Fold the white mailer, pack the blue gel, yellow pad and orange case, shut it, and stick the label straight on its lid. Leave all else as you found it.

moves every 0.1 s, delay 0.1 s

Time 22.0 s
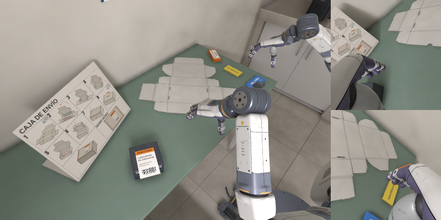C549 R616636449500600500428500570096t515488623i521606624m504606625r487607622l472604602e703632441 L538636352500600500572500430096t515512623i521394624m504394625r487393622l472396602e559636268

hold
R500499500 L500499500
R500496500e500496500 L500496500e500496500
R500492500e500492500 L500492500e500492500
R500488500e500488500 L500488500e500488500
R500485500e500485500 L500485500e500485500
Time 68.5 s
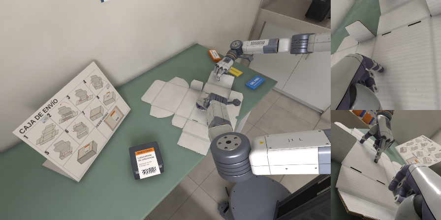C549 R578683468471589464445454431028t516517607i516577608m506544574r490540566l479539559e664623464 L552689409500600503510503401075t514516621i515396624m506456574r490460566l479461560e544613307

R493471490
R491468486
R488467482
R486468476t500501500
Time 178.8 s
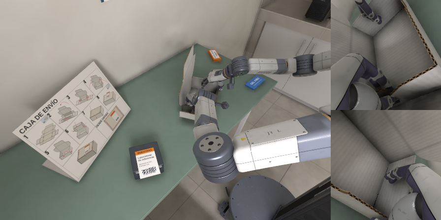C549 R566680448515596525407505536075t518515625i524606624m512605626r491540564l479539559e663638440 L534683407479598502491500400000t514463623i521451623m506451623r490456555l478458551e533610305

R500524501
R501527501497501497500
R501528501
R502529501
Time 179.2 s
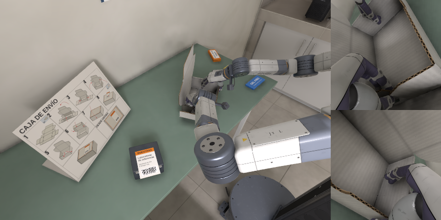C549 R565681448512596526407502536075t517514625i524605624m512603627r492540563l479539559e663638440 L534683407479598502491500400000t513463623i521451623m506451624r490456555l478458551e533610305

hold
hold
R502528501 Lt507467483i499511494m498518488
Rt501504499
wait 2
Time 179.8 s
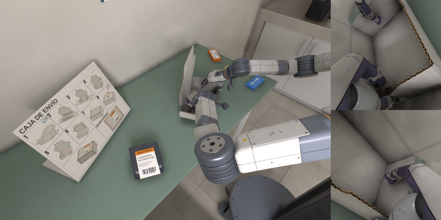C549 R565681448512596526407501536075t517513625i524605624m512602627r492540563l479539559e663638440 L534683407479598502491500400000t513463623i519451623m506451624r490456555l478458551e533610305

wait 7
R502523501496500494500
R502518500497500494500
R502513500499501494500
R501509500500501494500
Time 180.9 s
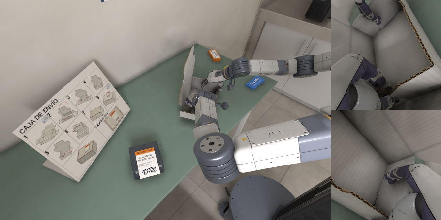C549 R565681448513595527407502536075t518514625i524605624m512603626r492540564l479539559e664638440 L534684407479598502490500400000t513463623i519451623m506451623r490456555l478458551e533610305

R501507500502501494500
R500505500502501495500
R500505500502501496500
Rt500503499m496498501
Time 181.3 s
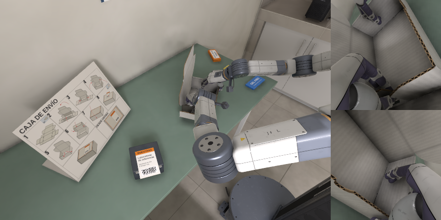C549 R566681448516594530407504536075t518515625i525606624m513605626r492540565l479539559e662638439 L534684408479598502490500400000t514463623i519451623m506451623r490456555l478458551e533610305

Rm496497501
Lt505467484
hold
R500508501
R500513501
R500518502499501498500
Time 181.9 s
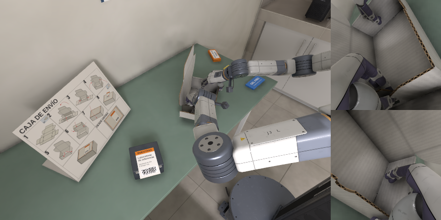C549 R566681448517594531407505536075t518516624i525606624m513605626r491540565l479539559e662638439 L534684407479598502491500400000t513463623i519451623m506451623r490456555l478458551e533610305

R501522502
R502526503498501497500t500504499
R502529502
R502531502
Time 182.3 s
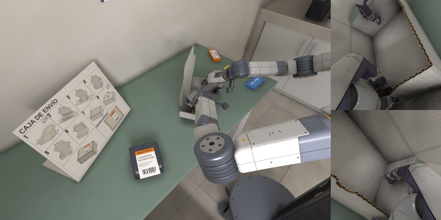C549 R565681448514594532407502536074t517514623i525605624m513603627r492540564l479539559e662638439 L535684407479598502491500400000t513463623i519451623m506451623r490456555l478458551e533610305

hold
R503530503
hold
R503530503495501494500
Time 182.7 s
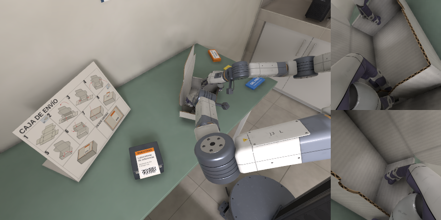C549 R565681448513593533407500536074t517514623i525605624m513602627r492540564l479539559e662639438 L535684407479598502490500400000t513463623i519451623m506451623r490456555l478458551e533610305

hold
hold
R504530504494501494500
R504530505
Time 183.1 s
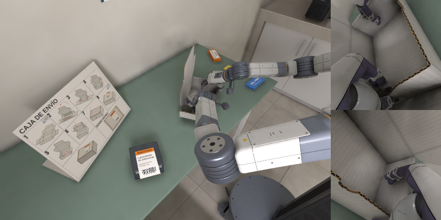C549 R565681448513593533407500536074t517514623i525605624m513602627r492540564l479539559e662639438 L535684407479598502490500400000t513463623i519451623m506451623r490456555l478458551e533610305

R504531506493501494500
R505531507
hold
R505531506494501494500
